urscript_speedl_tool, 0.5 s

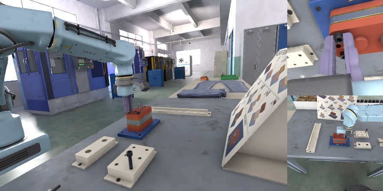R -70 142 535, 0 100 0, 46 0 89, 11. Camera 237, -1 18 98, 100 8 0

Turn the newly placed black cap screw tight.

speedl(in_tool([0.006, 0.002, 0.000, 0.00, 0.00, 1.11]), a=5)
rq_move(255)
